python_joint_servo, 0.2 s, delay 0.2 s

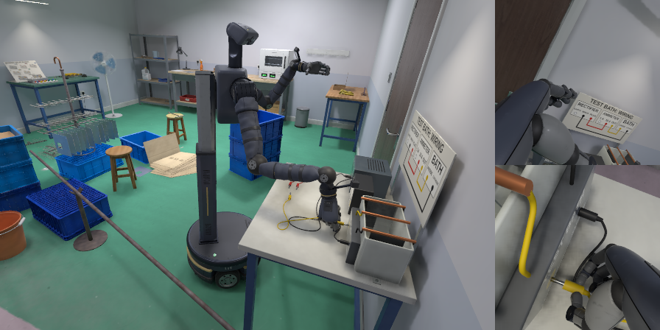R joints 5 30 40 79 13 -84 91, 410 -650 35, 55 22 -81, -44 -74 -50, 2, tips 17 34 106, 18 57 108, 6 45 65, -10 42 58, -21 41 53. L joints 53 24 -14 109 82 -64 54, 523 43 553, -16 -95 -26, -93 24 -27, 96, tips 15 12 123, 21 -106 124, 4 -106 125, -13 -107 122, -28 -104 102. Torso joints 772. Base. Camera -119 -1410 699, 16 88 -44, 99 -16 4
right.servo_j([0.092, 0.515, 0.691, 1.373, 0.234, -1.464, 1.594])
right.gripper.move(0.002)
right.move_thumb(0.017, 0.034, 0.106)
right.move_index(0.018, 0.057, 0.108)
right.move_middle(0.006, 0.045, 0.065)
right.move_ring(-0.010, 0.042, 0.058)
right.move_little(-0.021, 0.041, 0.053)
left.servo_j([0.918, 0.420, -0.243, 1.903, 1.437, -1.118, 0.949])
left.gripper.move(0.096)
left.move_thumb(0.015, 0.012, 0.123)
left.move_index(0.021, -0.106, 0.124)
left.move_middle(0.004, -0.106, 0.125)
left.move_ring(-0.013, -0.107, 0.122)
left.move_little(-0.028, -0.104, 0.102)
torso.move(0.772)
base.move(0.000, 0.000, 0.000)

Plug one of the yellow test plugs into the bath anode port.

right.servo_j([0.163, 0.547, 0.657, 1.274, 0.222, -1.436, 1.589])
right.gripper.move(0.000)
right.move_thumb(0.020, 0.052, 0.096)
right.move_index(0.022, 0.040, 0.097)
right.move_middle(0.006, 0.045, 0.064)
right.move_ring(-0.010, 0.043, 0.056)
right.move_little(-0.021, 0.042, 0.052)
left.servo_j([0.921, 0.415, -0.249, 1.895, 1.434, -1.117, 0.946])
base.move(0.000, 0.000, -0.001)
